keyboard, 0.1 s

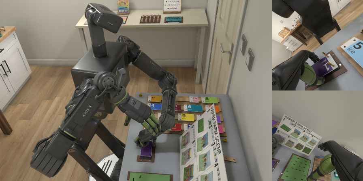R -28 649 601, 0 100 0, 96 0 -30, 96, tips 15 -12 123, 21 106 124, 4 106 125, -13 107 122, -28 104 102. L -19 1045 833, -1 100 -3, 99 0 -11, 55, tips 15 -12 125, 23 -82 125, 7 -82 125, -10 -41 60, -21 -40 55. Base. Camera 1069, -5 63 78, 100 7 0

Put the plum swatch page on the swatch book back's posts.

L> x15
